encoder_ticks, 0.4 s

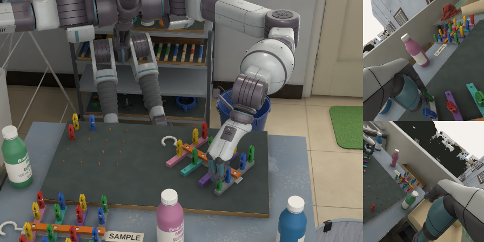R joints 154 81 -66 111 -86 104 -151, 550 -479 363, 0 0 -100, 100 0 0, 119, tips 21 -14 152, 30 130 154, 6 130 155. L joints 133 33 -89 71 97 -58 -6, 957 101 88, 2 -2 -100, -73 69 -3, 0, tips 21 -44 152, 24 -71 155, 9 -56 79. Torso joints 276. Camera 2087 -288 1240, -76 19 -63, 25 97 -1
3795,2973,1295,3306,1065,3228,335,119,21,-14,152,30,130,154,6,130,155,3564,2427,1038,2861,3157,1390,1980,0,21,-44,152,24,-71,155,9,-56,79,276

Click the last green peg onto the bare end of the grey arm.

3795,2973,1295,3307,1065,3228,335,119,21,-14,152,30,130,154,6,130,155,3566,2426,1041,2859,3157,1384,1980,1,22,-42,152,24,-73,155,9,-56,79,276
